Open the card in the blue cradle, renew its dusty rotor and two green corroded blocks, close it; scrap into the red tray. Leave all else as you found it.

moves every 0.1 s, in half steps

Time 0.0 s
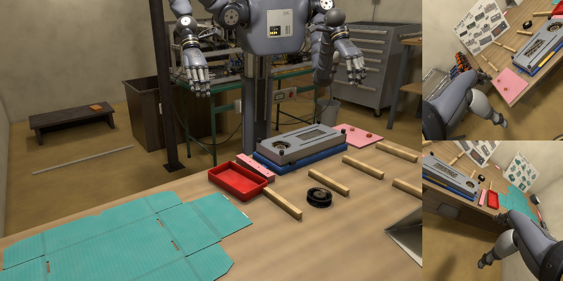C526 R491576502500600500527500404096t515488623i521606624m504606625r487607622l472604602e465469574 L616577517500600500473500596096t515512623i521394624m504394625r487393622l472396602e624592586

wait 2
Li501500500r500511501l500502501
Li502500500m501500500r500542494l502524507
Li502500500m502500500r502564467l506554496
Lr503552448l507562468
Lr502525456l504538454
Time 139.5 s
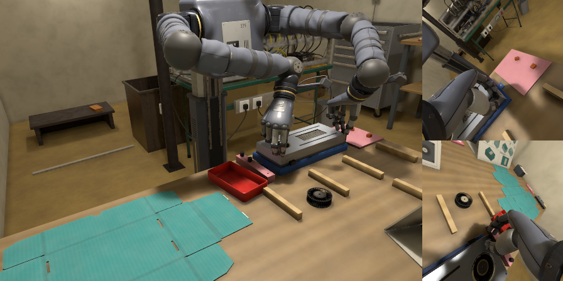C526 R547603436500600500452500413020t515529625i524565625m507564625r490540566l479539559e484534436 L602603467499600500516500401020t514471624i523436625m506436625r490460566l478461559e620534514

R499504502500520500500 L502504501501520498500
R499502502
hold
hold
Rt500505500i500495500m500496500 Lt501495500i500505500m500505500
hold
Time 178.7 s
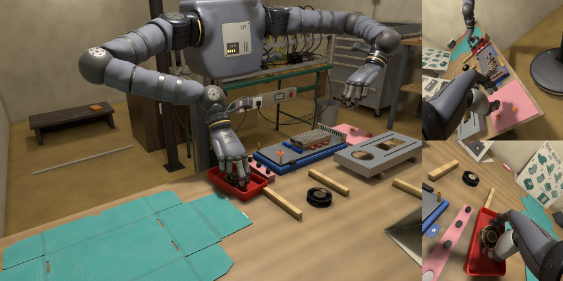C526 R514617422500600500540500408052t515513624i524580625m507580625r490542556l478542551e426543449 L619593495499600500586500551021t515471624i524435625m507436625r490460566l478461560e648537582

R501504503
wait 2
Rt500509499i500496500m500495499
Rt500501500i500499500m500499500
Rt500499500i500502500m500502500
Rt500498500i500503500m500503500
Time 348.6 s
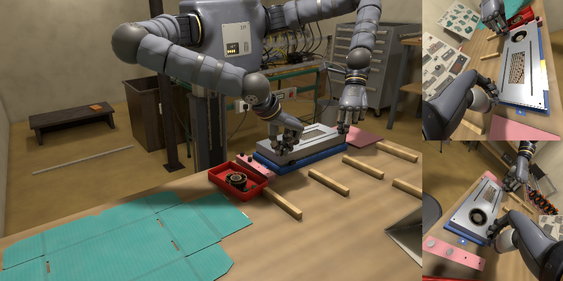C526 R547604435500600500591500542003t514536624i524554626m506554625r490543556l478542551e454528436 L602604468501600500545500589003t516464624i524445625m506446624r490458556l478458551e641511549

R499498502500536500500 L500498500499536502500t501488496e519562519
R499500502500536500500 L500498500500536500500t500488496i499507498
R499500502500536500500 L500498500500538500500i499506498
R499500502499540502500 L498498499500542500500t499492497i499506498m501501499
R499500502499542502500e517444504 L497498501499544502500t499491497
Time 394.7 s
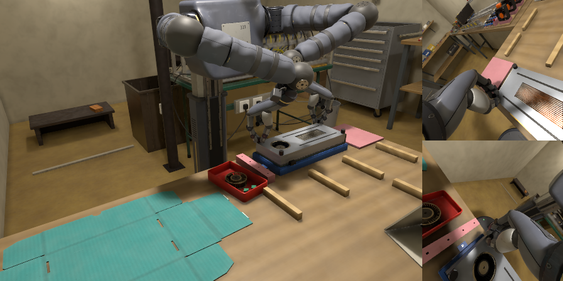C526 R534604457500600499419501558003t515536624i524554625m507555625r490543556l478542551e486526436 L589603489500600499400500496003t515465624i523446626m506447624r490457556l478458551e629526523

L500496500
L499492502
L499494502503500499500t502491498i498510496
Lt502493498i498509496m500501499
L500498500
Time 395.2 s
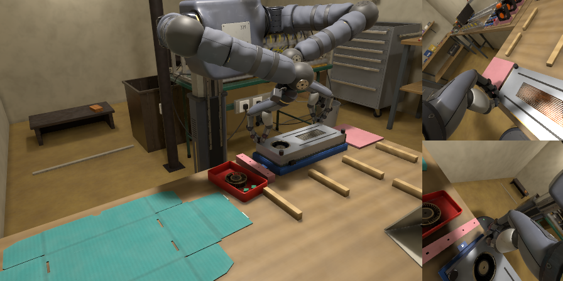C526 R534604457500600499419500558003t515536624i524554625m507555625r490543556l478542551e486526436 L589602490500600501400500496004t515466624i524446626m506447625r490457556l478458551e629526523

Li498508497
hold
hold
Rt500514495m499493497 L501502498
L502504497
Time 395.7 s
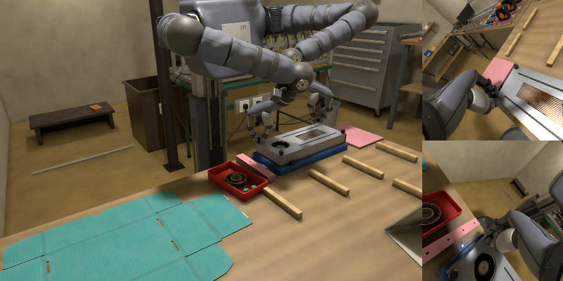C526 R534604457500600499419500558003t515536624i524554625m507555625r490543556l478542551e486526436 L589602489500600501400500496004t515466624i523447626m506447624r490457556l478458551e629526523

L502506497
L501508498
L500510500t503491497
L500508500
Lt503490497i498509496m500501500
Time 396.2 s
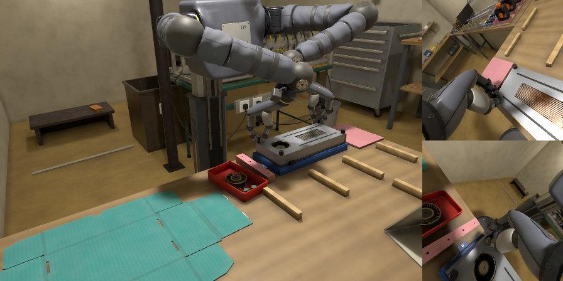C526 R534604457500600499419501558003t515536624i524554625m506555625r490543556l478542551e486526436 L590603489500600500400500496004t515466624i523447626m506447624r490457556l478458551e629526523

Lt503489497
Lt503488497i498510496m500502500
hold
hold
Lm500501500
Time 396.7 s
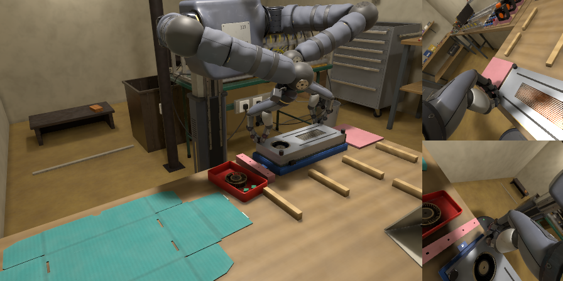C526 R534604457500600499419501558003t514536624i524554625m506555625r490543556l478542551e486526436 L590603489500600500400500496004t515466624i524447625m506447624r490457556l478458551e629526523

hold
hold
hold
L500508500
hold
L501506503i497511495
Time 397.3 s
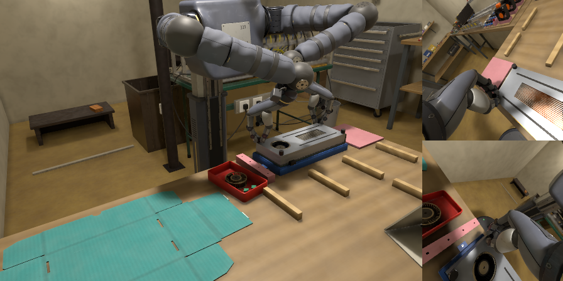C526 R534604457500600499419501558003t514536624i524554625m506555625r490543556l478542551e486526436 L590604489500600500400500496004t515465624i524447625m506447624r490457556l478458551e628527522

L501506503
hold
hold
hold
Rm500494498 L500496500
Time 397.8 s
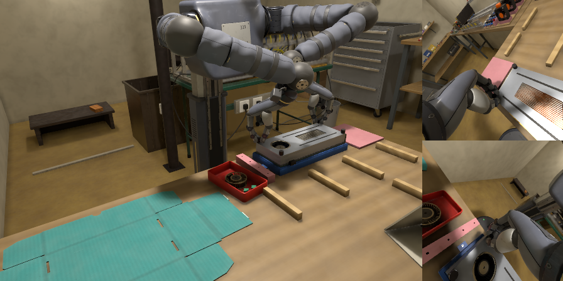C526 R534604457500600499419501558003t514536624i524554625m506555625r490543556l478542551e486526436 L590604489500600500400500496004t515466624i524447625m506447624r490457556l478458551e629527523

L500492500
L499494502t503490497i497509496
Lt502492498i498507497m500501499
hold
hold
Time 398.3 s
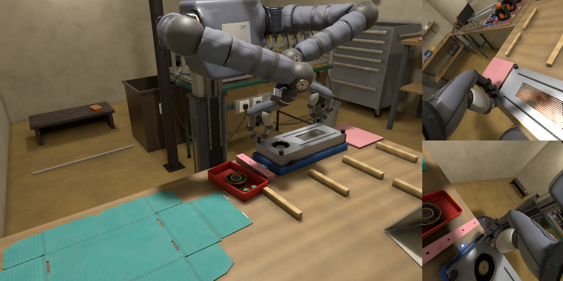C526 R534604457500600499419501558003t515536624i524554625m506556625r490543556l478542551e486526436 L589602489500600501400500496004t515466624i524447625m506446625r490457556l478458551e629526523

L500500500499500502500
L500502500
L500506500
L500508500
L500508500500502500500
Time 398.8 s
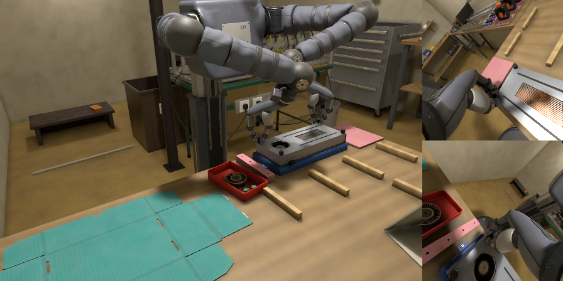C526 R534604457500600499419501558003t515536624i524554625m506556625r490543556l478542551e486526436 L589603489499600500400499496004t515466624i524447625m506446624r490457556l478458551e629526523

hold
L500504500500500500500t503491497i498508497
Lt503489497i497509497
Lt503488496m500502499
Li497510496
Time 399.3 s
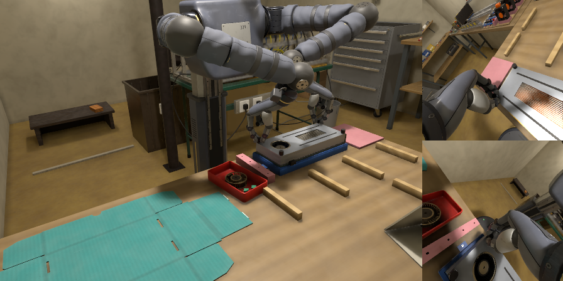C526 R534604457500600499419501558003t515536624i524554625m506556625r490543556l478542551e486526436 L590603489500600500400500496004t515465624i523446626m506447624r490457556l478458551e629527523

hold
Li498511495
hold
hold
hold
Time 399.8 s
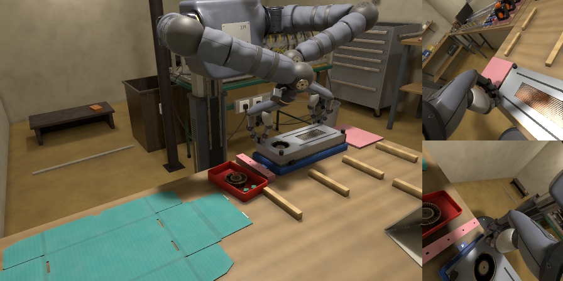C526 R534604457500600499419501558003t515536624i524554625m506556625r490543556l478542551e486526436 L590603489500600500400500496004t515465624i524447625m506447624r490457556l478458551e629527523

L500506500
hold
hold
hold
hold
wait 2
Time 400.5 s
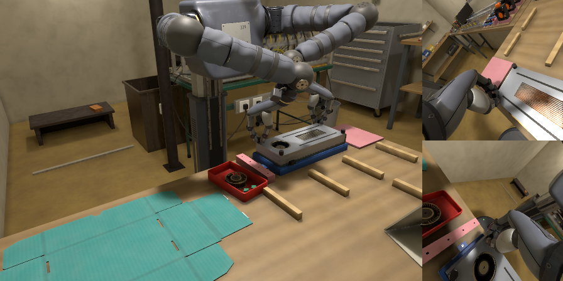C526 R534604457500600499419501558003t515536624i524554625m506556625r490543556l478542551e486526436 L589604489500600500400500496004t515465624i524447625m506447624r490457556l478458551e629527523

R499504502500544500500 L501506503500542500500
R499504502500586500500e444510491 L502506501500586500500e525468535
R499502502500602500500 L499504502501602498500
R499502502500604500500t500513496i499495498e418506495 L501504503501604498500i497510496m500500501
R500502500502606501500 L499500502500606500500
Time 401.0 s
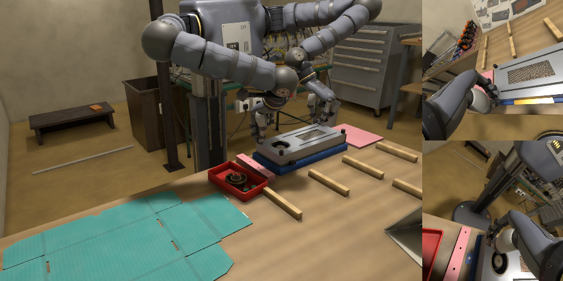C526 R534604457499600499484501599003t513536624i524554625m506556625r490543556l478542551e472528435 L590604489500600500427500568003t516466624i524447625m506447625r490457556l478458551e635520533

R500502500501606498500e409498506 L498500503500606500500e559508613
R499502502501604498500 L501502503500604500500t501490497m500502499
R501502503500604500500e409488516 L501502503500604500500
R500502500500604500500 L501502503500602500500
R500502500501598498500t503513496i499497499e438468520 L500502504502598501500
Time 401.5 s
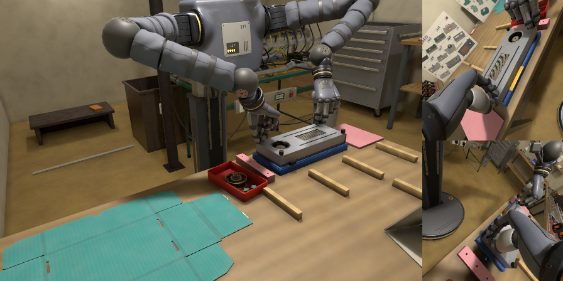C526 R534604457499600500572501569003t513536624i524553625m506556625r490543556l478542551e449525438 L589604489501600500514499599003t517465624i523447625m506447625r490457556l478458551e645516558

R500502500501572498500 L501502503499572502500
R500502500500544500500 L501502503499544502500
R502502501500530500500 L501500503502530501500e487468487
R500502500500528500500 L501502503502528501500t500490498m500503499e490480489
R500502500500528500500 L501502503500526500500e494490491
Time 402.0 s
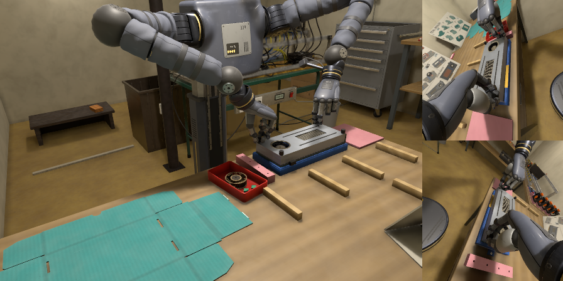C526 R534604457500600501593500537003t514537624i524554625m506556626r490543556l478542551e443518440 L589604489500600500551500586003t516465624i523447625m506446625r490457556l478458551e642505556

R500502500499526502500e503478502 L501500503500526500500e498496496
R499502502499526502500e499490502 L502502501501526498500e499502497
R500502500500528500500 L502502501500528500500e507516504
R499502502500534500500 L502502501500534500500
R499502502499538502500 L502502501500538500500e527576532
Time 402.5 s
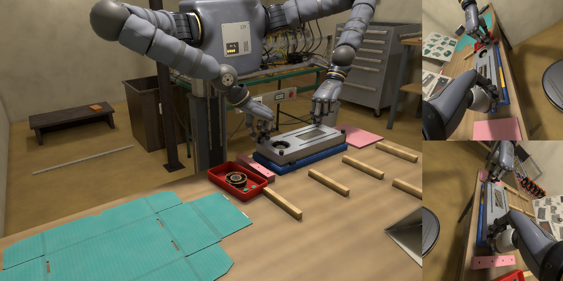C526 R534604457500600500599500513003t514537624i524554625m506556626r490543556l478542551e443515441 L589604489501600500570500572003t516465625i523447625m506447625r490457556l478458551e643508558

R502502501499540502500 L502500501502540501500e524580529
R500502500500540500500 L502500501502542501500e515570517
R499502502500546500500 L500500500500546500500e508560503
R499504502499566502500t503513496i499495498 L502502501500564500500t499492497i498509496
R500502500499584502500 L502502501500584500500t499494498i499507498m500502499
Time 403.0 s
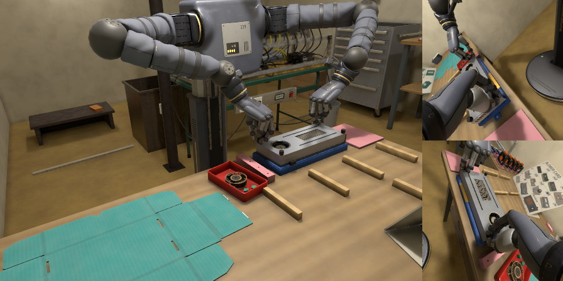C526 R534604457500600500592500461003t514537624i524554625m506556626r490543556l478542551e439526441 L589604489500600500597500526003t515465624i524447625m506446625r490457556l478458551e647526559

R498502499500596500500 L500500500500596500500i498508497
R498502499500602500500e584538475 L499500502500602500500t500492497m500503498e478516420
R498502499499606502500 L499500502500604500500t500490497i498509497m500504498
R498502499498606503500e619536481 L500500500500604500500t500491497i498507497m500503498e464502415
R498502499498604503500e615534490 L500500500501602498500t500492498m500502499
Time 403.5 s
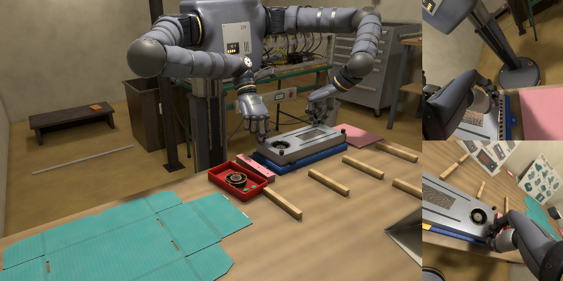C526 R534604457501600501531500405003t515537624i525555625m506556626r490543556l478542551e461537436 L589604489499600499583500444003t515466624i524448625m506447625r490457556l478458551e640531539

R498500499499604502500e613506498 L500500500501602498500t500491497i498507497
R497500501499604502500e608470502 L498500499501602498500t500492498i499507498e455482433
R497500501500598504500e594448505 L497500501500598500500t500491497i498507497
R496500500501564503500e555462507 L499500502500564500500t500490497i498508497m500503499e474488467
R496498500500526500500 L499500502501526498500m500503498
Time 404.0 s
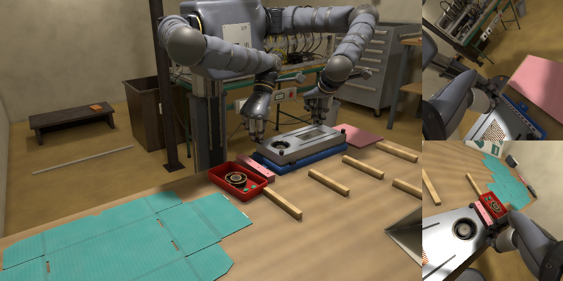C526 R535604457500600500448500415003t515537624i525555625m506555626r490543556l478542551e486532436 L590604489499600500512500401003t515466624i524448625m506447625r490457556l478458551e630528524

R496500500500506500500 L497500501t499489497
hold
Lt499490497m500502499
Rt501508498i499497499m500496498 Lt500494498i498505498
R496498500500498500500t500501500i500499500m500499500e501490498 L499498502500498500500t500499500i500501500m500501500
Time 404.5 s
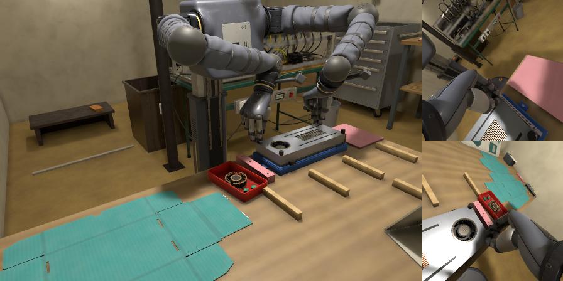C526 R534604457500600500447500415004t515536625i525555625m507555626r490543556l478542551e486531436 L589604489500600500511500401004t515466624i524448625m506447625r490457556l478458551e629528523

R497496501500492500500t500499500i500501500m500501500e503476499 L499496502500492500500t500501500i500499500m500499500
R497492501500478500500t500498500i500503500m500503500e497466501 L499492502500480500500t500502500i500497500m500497500
R497490501500456500500t500497500i500504500m500504500e482466498 L499490502500458500500t500503500i500496500m500496500
R499494502502426501500t500495499i500507500m500507500r500499501l500499501e458468495 L500492500500428500500t500506500i500491500m500492500r500501501l500501501
R500496500503404499500t500495499i499508500m500507500r500500503l500500503 L501496498497404501500t500506500i500490500m500492500r500503503e540498556
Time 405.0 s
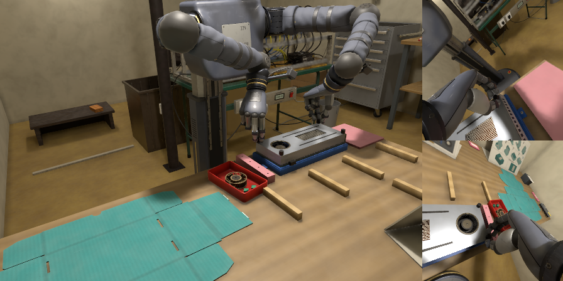C526 R534602457500600500487500401015t515531625i525561625m507561626r490543556l478541551e483523436 L589602489500600500550500414016t515472625i524441626m506440625r490458556l478459551e633528528

R500500500501396498500t500497500i499505500r500499504l500499504 L500500500499396502500t500502500i500493500r500502506l501502505
R500498500501394498500t500499500r500497505l501497504 L499500502500394500500t500498500r500501504l501501504
R501500503500394500500r500498506l501498505e377502507 L499500502500394500500r500500503e545498583
R501500503501394498500r500500504e371512517 L500500500499394502500r500500502l501502503
R499500502501394498500r500501503 L500500500497396501500r500500502l501501503
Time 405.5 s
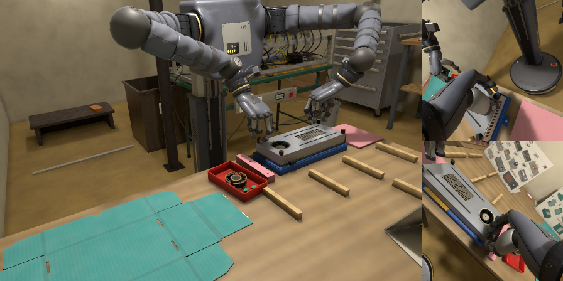C526 R534602457499600500576501434020t515529624i524564626m507564626r490541564l479539558e454520437 L589602489500600500600500496020t515471625i524436626m506436625r490460562l479461557e644527549

R498498499499398497500r500500502l500500502e422468526 L501500503500400500500r500500502e521478579
R500498500501410498500 L502498501500410500500r500500502
R503500499504418498500 L502500501498418499500r500500502l500500501
R502500497502434497500e530432509 L500502500497434501500r500500502l500500501e499456523
R502498494499456497500e520462506 L498500499499454502500l500500501
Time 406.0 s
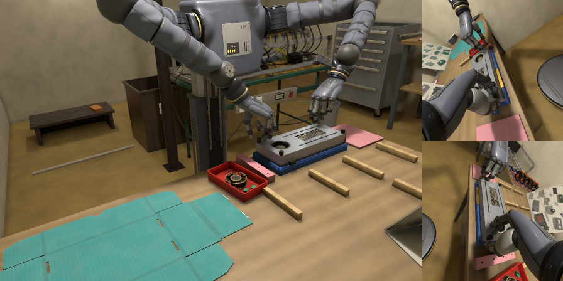C526 R534602457500600500600500504020t515529624i524564626m507565626r490541566l478539560e448506442 L590603490500600500577500564020t515471625i524436626m506436625r490460565l479461559e647519563

R499498497500466500500e509490501 L498498499502466501500
R498500499500468500500e504500498 L497498501500468500500e497484505
R501500498500470500500 L497500501500470500500e504504512
R503500502500470500500 L500502500500470500500
R502498504500468500500e468562494 L503500499500468500500e509534520
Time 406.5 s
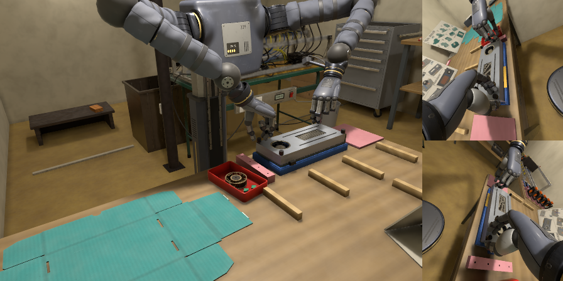C526 R534602457500600500595500531020t515529624i524564626m507565626r490541566l478539560e448508441 L589602490500600500555500583020t515471625i524436626m506436625r490460566l479461559e646516564

R499500502500456500500e468582491 L499500502500456500500e509554527
R497500501500440500500e485590490 L499500502500440500500
R498500499501428498500 L501500498500428500500
R499500497501416498500 L502500497500416500500
R503500499500402500500 L502500497500402500500
